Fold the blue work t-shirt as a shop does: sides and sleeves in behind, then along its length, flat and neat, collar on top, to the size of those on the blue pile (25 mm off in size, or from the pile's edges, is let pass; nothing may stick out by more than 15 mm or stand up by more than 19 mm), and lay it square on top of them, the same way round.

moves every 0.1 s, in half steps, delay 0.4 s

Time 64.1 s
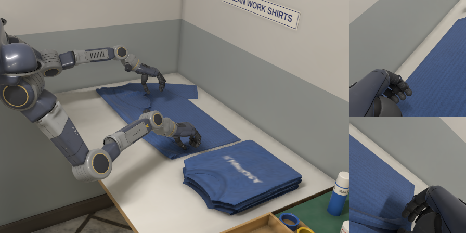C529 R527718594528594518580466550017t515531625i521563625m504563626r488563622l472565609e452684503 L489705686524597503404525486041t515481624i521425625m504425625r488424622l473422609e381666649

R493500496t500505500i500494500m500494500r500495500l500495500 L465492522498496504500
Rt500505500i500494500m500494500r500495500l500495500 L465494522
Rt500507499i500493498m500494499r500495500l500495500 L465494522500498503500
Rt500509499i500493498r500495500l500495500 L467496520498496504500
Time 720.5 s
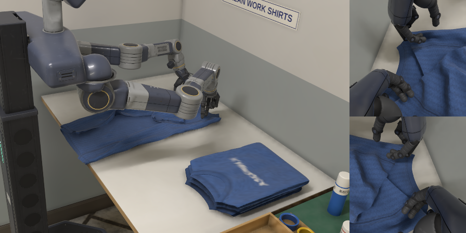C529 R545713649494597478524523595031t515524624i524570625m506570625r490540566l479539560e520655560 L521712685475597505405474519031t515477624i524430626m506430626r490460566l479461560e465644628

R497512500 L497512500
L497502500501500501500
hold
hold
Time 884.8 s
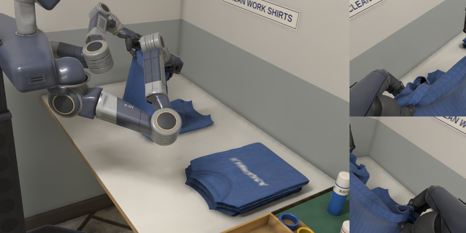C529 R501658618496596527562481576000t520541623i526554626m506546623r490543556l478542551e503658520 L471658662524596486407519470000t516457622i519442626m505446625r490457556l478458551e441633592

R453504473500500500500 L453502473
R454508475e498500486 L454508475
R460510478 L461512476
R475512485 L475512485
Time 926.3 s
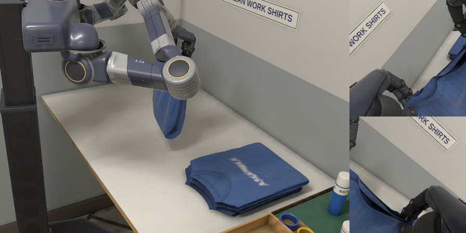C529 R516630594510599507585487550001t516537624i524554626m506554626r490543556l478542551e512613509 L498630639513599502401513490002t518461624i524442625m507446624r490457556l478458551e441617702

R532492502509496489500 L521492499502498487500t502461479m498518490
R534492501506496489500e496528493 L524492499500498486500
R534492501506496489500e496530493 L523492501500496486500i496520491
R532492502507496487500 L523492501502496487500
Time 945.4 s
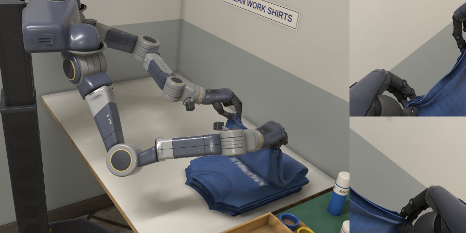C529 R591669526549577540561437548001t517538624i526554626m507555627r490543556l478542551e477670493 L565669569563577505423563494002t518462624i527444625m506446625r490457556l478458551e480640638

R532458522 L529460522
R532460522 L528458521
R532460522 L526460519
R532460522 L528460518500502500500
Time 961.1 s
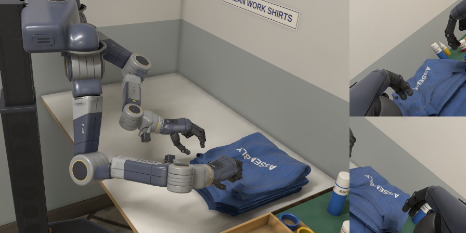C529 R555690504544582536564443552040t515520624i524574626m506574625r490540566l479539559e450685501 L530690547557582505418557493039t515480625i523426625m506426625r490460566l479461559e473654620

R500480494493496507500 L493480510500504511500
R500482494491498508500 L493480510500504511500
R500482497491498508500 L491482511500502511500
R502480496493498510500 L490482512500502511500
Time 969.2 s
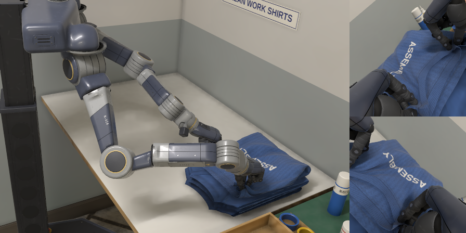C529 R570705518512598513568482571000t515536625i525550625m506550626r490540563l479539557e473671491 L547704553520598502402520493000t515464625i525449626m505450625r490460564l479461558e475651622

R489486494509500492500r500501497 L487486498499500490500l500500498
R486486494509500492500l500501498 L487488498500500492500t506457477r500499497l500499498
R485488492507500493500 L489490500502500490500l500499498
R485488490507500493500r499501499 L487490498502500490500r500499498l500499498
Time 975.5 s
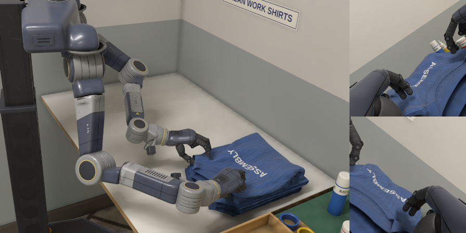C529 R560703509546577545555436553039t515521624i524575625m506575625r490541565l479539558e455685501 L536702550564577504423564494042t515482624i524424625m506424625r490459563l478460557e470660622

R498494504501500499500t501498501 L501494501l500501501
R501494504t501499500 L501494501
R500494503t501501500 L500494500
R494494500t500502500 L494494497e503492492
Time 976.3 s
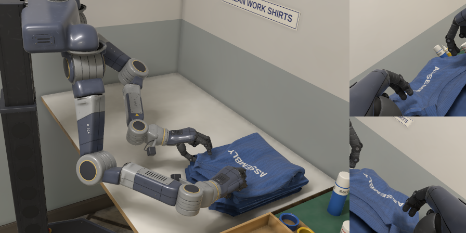C529 R561701510549573548553432551044t516516624i524575625m506574625r490541565l478539559e455685502 L537700550568573505427568495040t515481624i524426625m506426625r490460566l479461560e470659621

R480496491 L480498491499498499500
R480496491 L480498491
R480498491 L480498491
R480498491501500499500 L480496491
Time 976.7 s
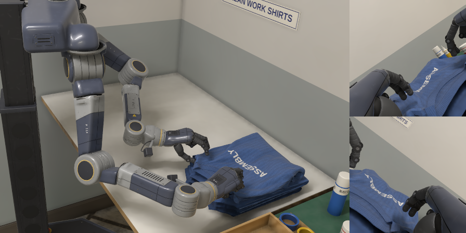C529 R558701508549573548552431551041t515518625i524575625m506574625r490541565l478539559e453685503 L534700548568573505427568495040t515481624i524426625m506426625r490460566l479461560e470659620

R480496491 L480496491
R479492492499498501500 L480492491501502501500
R480486491496500507500 L480486491500502506500
R482478492496500507500 L483478491498500507500
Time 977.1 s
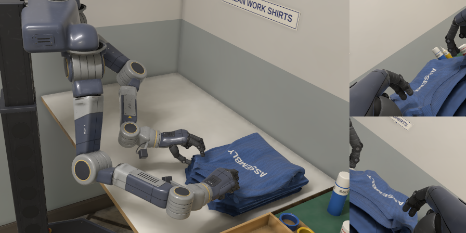C529 R554701506550573548552431551040t515519625i524575625m506574625r490541565l478539559e451686503 L531700546569573505428569494040t515481624i524426625m506426625r490460566l479461560e469660617

R482472495494500505500e490496487 L483472491500498508500
R485470495494500505500 L485470492500500508500
R487470495493500507500 L489472497500500508500e511484500
R493474498493498507500 L493474501498500510500
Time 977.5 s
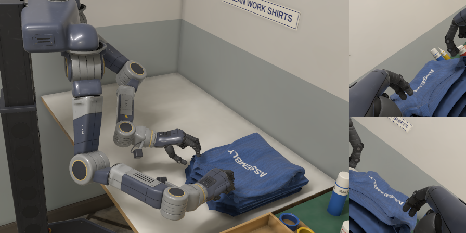C529 R550699504548574547553432551040t515519625i524575625m506574625r490541565l478539559e450686504 L527698544567574505426567495040t515481624i524426625m506426625r490460566l479461560e469660616

R497476503493500507500 L494476503500502511500
R500478503491500508500 L494478505500502511500
R500478500491500508500 L496478507500502511500
R500478500493500510500 L494480508500502511500
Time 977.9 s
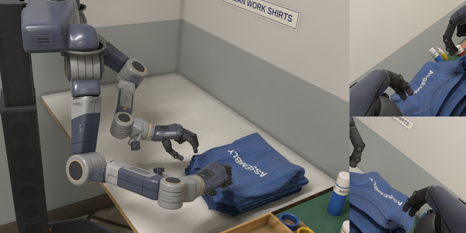C529 R547693502545578543556437554040t515519625i524575625m506574625r490541565l478539559e448686501 L524693542562578505422562494040t515481624i524426625m506426625r490460566l479461560e470657616

R501478501493500510500 L494480508500502511500
R503478500491500508500 L494480511500502511500
R504480499493500507500 L494480511500502511500
R506480497493500507500 L495480513500500511500
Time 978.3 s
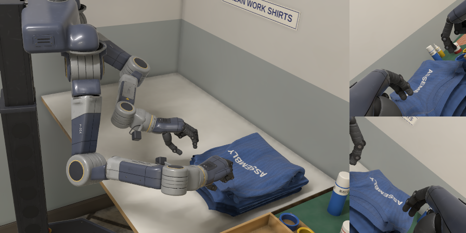C529 R547689502540583539560445558040t515519625i524575625m506574625r490541565l478539559e449684498 L523688543555583504417555495040t515481624i524426625m506426625r490460566l479461560e472655618

R506480497491500508500 L495482513500500511500
R506480497491500508500 L495484513500502511500
R506482497491500508500 L495484515500502511500
R509484497493500507500 L497484517500502511500
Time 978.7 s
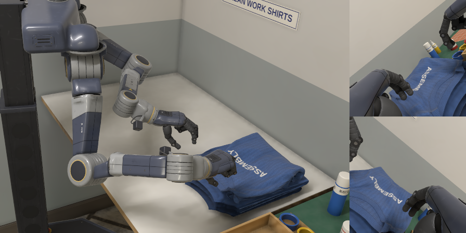C529 R548685501534588534563452561040t515519625i524575625m506574625r490541565l478539559e451681494 L522684544548588502412548496040t515481624i524426625m506426625r490460566l479461560e474654621

R509484497493500507500 L495484515500502511500e508488514
R509484497493500507500 L495484518500500511500
R510484496493500507500 L497486520501500510500
R510486496493500507500 L498488521501502510500
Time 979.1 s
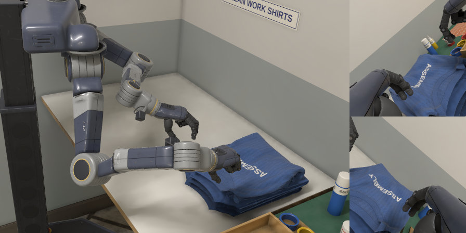C529 R550681500528592528566460564040t515519625i524575625m506574625r490541565l478539559e455677489 L521681547540592502408540497040t515481624i524426625m506426625r490460566l479461560e475653624

R510486496493500507500 L498488518498502510500
R510488496493500507500e518472481 L499490520500500508500
R511488498494500505500 L499490520500500508500
R511490495494500505500 L499490520500502508500
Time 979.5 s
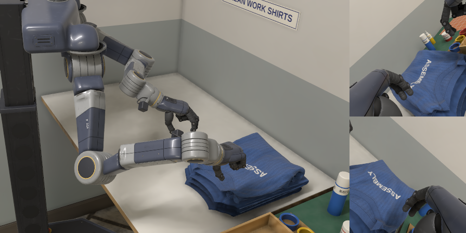C529 R552679499523595523568468566040t515519625i524575625m506574625r490541565l478539559e459673485 L520678551532595502405532498040t515481624i524426625m506426625r490460566l479461560e476651627

R510490496494500505500 L499492520500502508500
R511492498496500504500 L501494518498500507500
R511492498496500504500 L501494518500500506500
R509492497496500504500 L501494518500502506500
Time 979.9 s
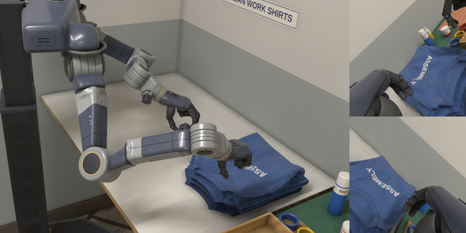C529 R555676498518597518569475567040t515519625i524575625m506574625r490541565l478539559e462667481 L520676555525597501403525498040t515481624i524426625m506426625r490460566l479461560e476651631

R507494499496500504500 L499494517500502506500
hold
hold
R497498500
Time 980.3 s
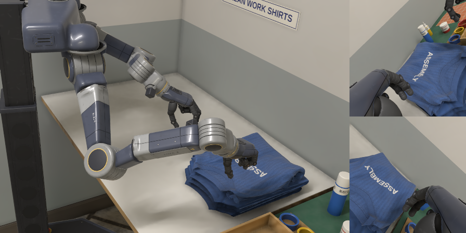C529 R558675496514598514570480568040t515519625i524575625m506574625r490541565l478539559e466663480 L521675558520598500402520499040t515481624i524426625m506426625r490460566l479461560e476651634

hold
hold
Lt515492501i501489500m500495502r500500501
Lt539474494i502468497m500475504r499500517l500500504
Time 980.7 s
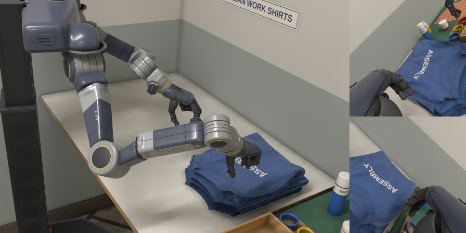C529 R559675496512598512570483569040t515519625i524575625m506574625r490541565l478539559e468661479 L521675561517599500401517500040t515481624i524426625m506426625r490460566l479461560e476651636

Lt551453478i502445483m499450497r496473548l496492530
Lt538439461i501448477m498436482r491422547l487458544
Lt504437454i501463476m498446473r493402517l478425525
Lt486456467r496424488l483428500
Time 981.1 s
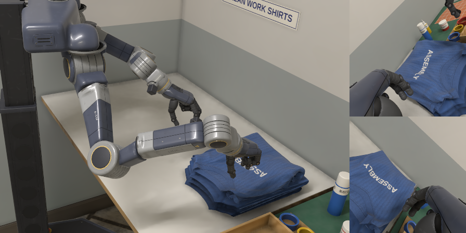C529 R559674496512598512570483569040t515519625i524575625m506574625r490541565l478539559e468661479 L521675560517599500401517500040t518480624i524424625m506425625r490460566l479461560e476651636

L497498503t487479484l493457484
Lt493494496i500498497r501490491l500484488
Rt501500500i500500501 Lt498498499m500499499r500494494l502493493
Rt516506500i501511501m500505501r500500501 Lt498499500
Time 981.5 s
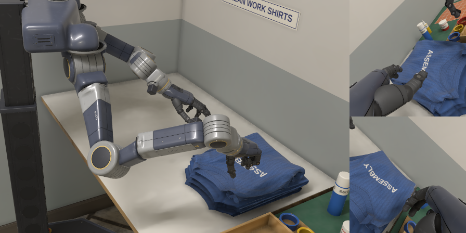C529 R559674496512598512570483569040t515519625i524575625m506574625r490541565l478539559e468661479 L521675560517599500401517500041t571418590i526364605m505359613r483393620l464425605e476651636

Rt541527492i502535496m500521503r500498515l501499506 Lt499500501i500499499l501498498
Rt551548477i502554483m499555495r497523547l497508531 Lt501501501r500499499
Rt537563461i502551475m498568480r492574549l487541544 Lt500500501
Rt505562455i501531480m498554475r493604514l479576524
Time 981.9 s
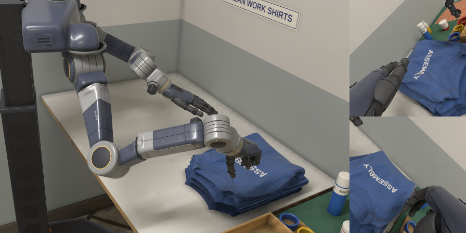C529 R559674496512598512570483569040t515519625i524575625m506574625r490541565l478539559e468661479 L521675561517599500401517500029t557396574i527357598m504347602r483358600l459379587e476651636

Rt487543468i500513489l482572499
Rt489518486i500507493m500510490l493545482 Lt498499500
Rt490505499i500506495r500510491l500512491 Lt500500499
R497498503t495502501m500502498l501506494 L499498501t500500499
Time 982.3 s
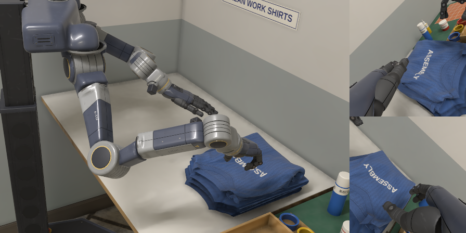C529 R559674496512598512571483569049t569562605i526626612m506625623r487561613l476547590e468661479 L521675561517599500401517500030t557396574i527356597m504347602r483355598l460377585e476651636

R503500509t496502500 L506500503500498497500t501500500
R510502513501502499500 L511502506t497499501
R512504516503502497500i500501499 L515504508500498497500t498499501
R512504519502502496500t501499500 L518504510500498497500t501500500
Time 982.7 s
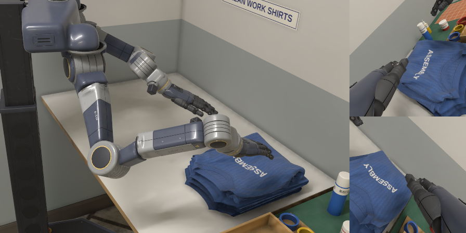C529 R559674496512598512570482569030t560602574i527642598m505653602r483643599l459619589e468661479 L521675561517599500401517500029t556396574i527356597m504347602r483355598l460377585e476651636

R515504522502502496500i500501498 L518506510502498496500
R515504522502502496500t499500500 L521506511500498494500t502501500e503496506
R518506522504502496500t499500500 L522506509500498494500t497499500e503496506
R518508522504502496500i500501498 L522508509500496494500t497499500e501498504
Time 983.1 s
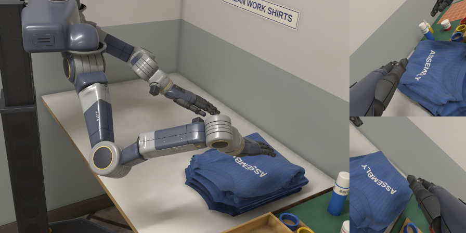C529 R561675498513598513571481568030t556604574i527644597m505654602r483645598l460622586e469662480 L524675561519598500402519498029t555396574i527356597m504347602r483355598l460377585e476651636

R519508523503504494500i500501498 L525508509500496494500t501500500
R519510526502504496500 L527508511500496494500t501501500
R519510526503502494500 L525510512500498494500
R519512526503502494500 L524514511499498493500t501500500
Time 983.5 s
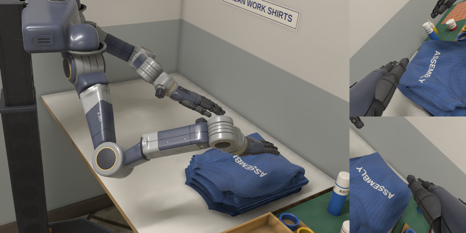C529 R565677503516598515571478566030t556604574i527643598m505654602r483645598l460622585e471664482 L529677563522598501402522497029t556396574i527356597m504347602r483355598l460377585e476651638

R519512526503504494500 L527514511499496493500t498499500
R519512526504504496500e507504510 L528514509500496494500t499499500
R520514525504504496500 L528514509500496494500
R520516525503504494500 L528516509500496492500
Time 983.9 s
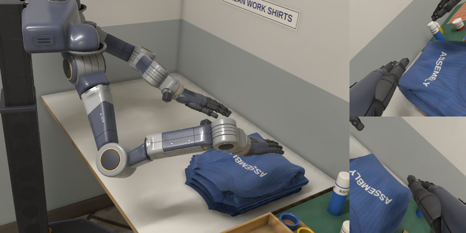C529 R570679508520597517572474564029t555604574i526641600m505654602r483645598l460622585e473666485 L535679565526597502403526495030t557397574i527356597m504347602r483355598l460377585e476651639

R520516528504502493500 L527516511500496492500
R520514528504502493500 L528516512500496494500t501501500
R519516526503504494500 L529516511500496494500
R519518526503504494500 L528518509500496492500t499500500
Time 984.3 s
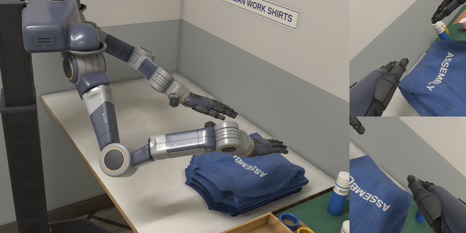C529 R575682513523595519573470561029t555604574i526641600m505654602r483645598l460622585e474667487 L542682568530595503405530492029t556396574i527356597m504347602r483355598l460377585e476652639

R519518523503504494500 L527520508500496492500e502498493
R519518523506504495500 L527520508500496494500
R519518523506504495500 L528518509499496493500
R516518523503504494500 L527518508500498492500
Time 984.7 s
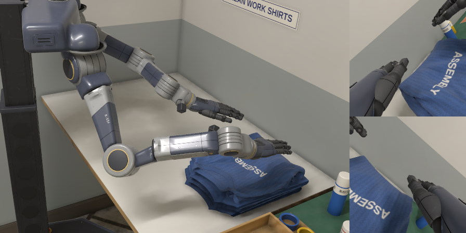C529 R580686519527594522573465559029t555604574i526641600m505654602r483645598l460622585e475670491 L549686570534594505407534489030t556396574i527356597m504347602r483355598l460377585e475653638

R515518522503504494500 L525520509502498493500
R515518522503502494500 L524520508500496494500
R515520522502502496500 L524520508500496494500
R516520520502504496500 L522520506
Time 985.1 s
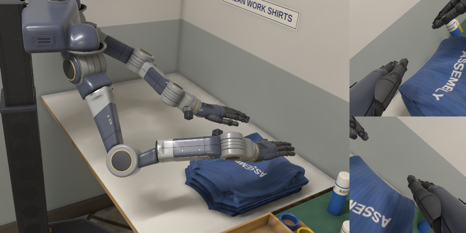C529 R585691524531592524573460555029t555604574i526641600m505654602r483645598l460622585e477672495 L556691572539592506409539486029t555396574i527356597m504347602r483355598l460377585e475653636

R515520519502504496500 L522522506500498497500
R512520519502502496500 L522522506499498496500
R511522517503502497500 L520522506500498494500
R511520514503504497500 L520522506
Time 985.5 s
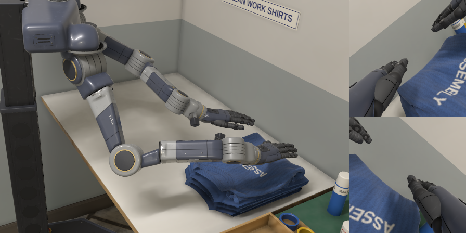C529 R589696529535590525573457553029t555604574i526641600m505654602r483645598l460622585e478674498 L562696573542590508411543485029t555396574i527356597m504347602r483355598l460377585e475654633

R509520516 L518522505500498497500
R508520514500502497500 L517520503500498497500
R508518514500502497500e507498507 L514520503500498497500
R508518512500504497500 L514518503499498496500
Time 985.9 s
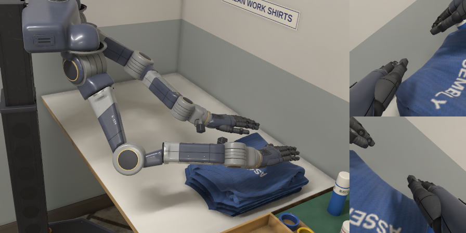C529 R593701532537589526573455551029t555604574i526641600m505654602r483645598l460622585e480675502 L567701574545589508412545483029t555396574i527356597m504347602r483355598l460377585e475654629

R507516510 L513518505502498496500
R505516511503502497500 L511516503
R504514510 L511514503500498497500
R503512509500502497500 L508512503
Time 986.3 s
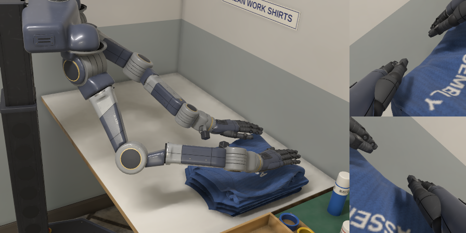C529 R596706536539588526574453549029t555604574i526641600m505654602r483645598l460622585e481675504 L572706575546588509413547483029t555396574i527356597m504347602r483355598l460377585e474654623

R501506504
L497498503
hold
R497496503
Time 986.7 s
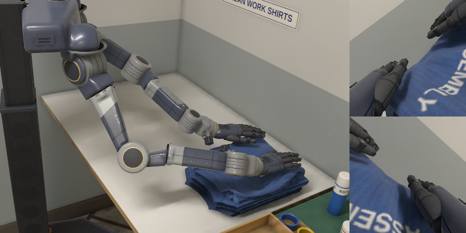C529 R598709538541587527574451547029t555604574i526641600m505654602r483645598l460622585e482676507 L575710576547587511415549482029t555396574i527356597m504347602r483355598l460377585e473653616

hold
hold
hold
L494498503
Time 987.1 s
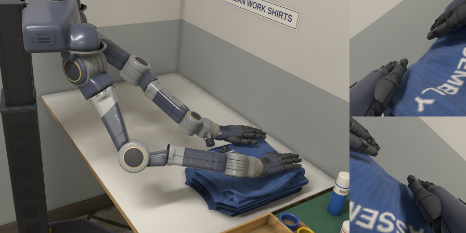C529 R598711538542587526574451546029t555604574i526641600m505654602r483645598l460622585e482676507 L576711576548587511415549481029t555396574i527356597m504347602r483355598l460377585e472653614

hold
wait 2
L496498504500502500500
R497498500499500501500 L494498505499504501500
L493498510500504503500
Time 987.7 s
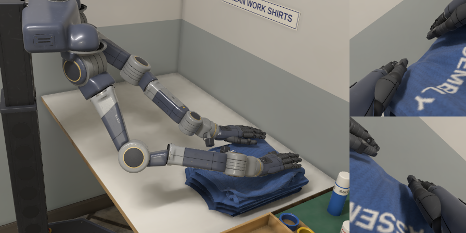C529 R598710538542587526574451546029t555604574i526641600m505654602r483645598l460622585e482676507 L576711576548587511415549481029t555396574i527356597m504347602r483355598l460377585e472653615

R499500501498500504500 L493500510500504503500
L493500507500506503500
R497500503499500501500 L496502504500506503500
R496502501499500501500 L497502503499502501500
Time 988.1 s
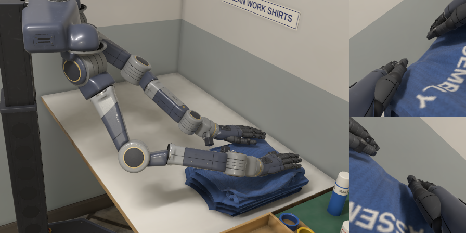C529 R598711538541587526574451547029t555604574i526641600m505654602r483645598l460622585e482676507 L576711576547588510414548483029t555396574i527356597m504347602r483355598l460377585e473654617

R497502500 L497502503
R497502500 L496502501
R499504501 L496504501
R497506503 L496504501
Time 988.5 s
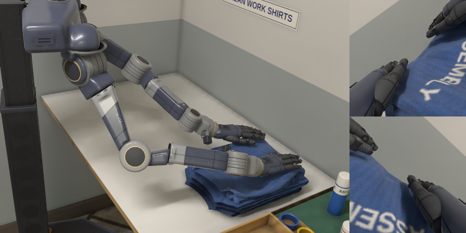C529 R598711538539588525575453547029t555604574i526641600m505654602r483645598l460622585e483675507 L575712577546589508413546486029t555396574i527356597m504347602r483355598l460377585e473655622

R497504503 L497504503499500501500
R497504500499500501500 L497506503
R497506500 L497506503
R497508500 L496506501
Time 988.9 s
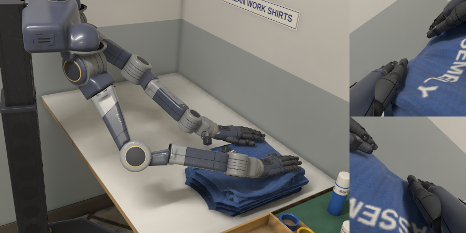C529 R598713538539589525575454547029t555604574i526641600m505654602r483645598l460622585e483675507 L575713577546589508413546486029t555396574i527356597m504347602r483355598l460377585e473655621

R499508501 L496506501
R497506503 L496508501
R497506503 L497508503501500501500
R496508501 L496506501
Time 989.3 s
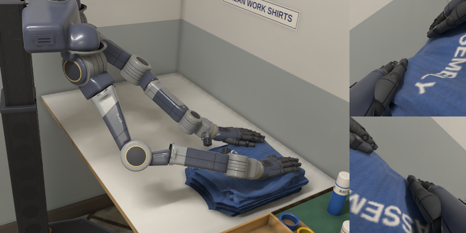C529 R598715538538589524575455547029t555604574i526641600m505654602r483645598l460622585e483675508 L575715577545589507412546485029t555396574i527356597m504347602r483355598l460377585e473655620

R497510500 L496506501
R499510501 L496508501
R497508503499500501500 L497508503
R497506503 L496506501
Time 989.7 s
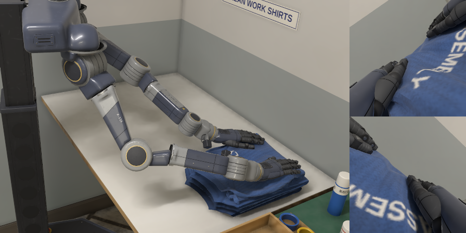C529 R598717538538589524575455547029t555604574i526642600m505654602r483645598l460623585e484675508 L575717577544589508412545486029t555396574i527356597m504347602r483355598l460377585e472655618

R499506501i501503496 L496506501
R499508501i501503495 L496506501
R497508503i501503495 L497506503t501500501
hold
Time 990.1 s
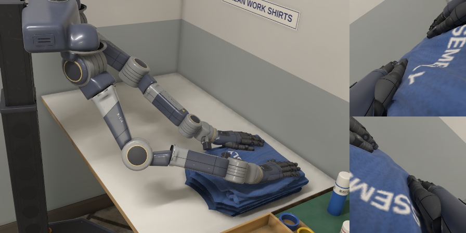C529 R598719538538589524576455548029t555604574i526642599m505654602r483645598l460623585e484675509 L575719577544589508412545486029t555396574i527356597m504347602r483355598l460377585e471655616

Ri500503495l501500500
R497502500i500503495 Lt501501500
Ri500503494
Ri501504492
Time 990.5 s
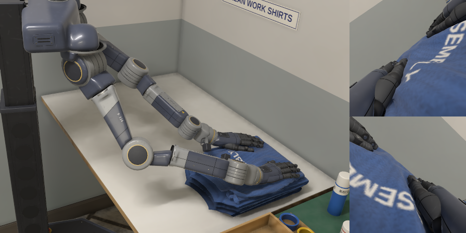C529 R598720538538589524576455547030t555604574i527643598m505654602r483645597l460623585e484675510 L575721577545589508412545486029t556396574i527356597m504347602r483355597l460377585e471655614

Ri501504491r499500500 Lt501500501
Ri501504491 Lr499501501
Ri500501497
Rt498501500i499496506
